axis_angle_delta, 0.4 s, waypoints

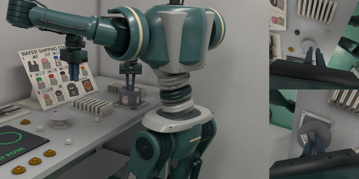R 389 -106 91, -1 -1 -100, 63 78 -2, 15. L 350 233 193, -1 0 -100, -94 -35 0, 12. Base. Camera -773 860 533, 73 -62 -29, -64 -77 4

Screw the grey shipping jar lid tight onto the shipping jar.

right position: 0.0 0.0 -0.1; rotation: -0.07 0.02 -1.00 4.6; gripper: 0.0
left position: 0.0 0.0 0.0
base: 0.0 0.0 0.0
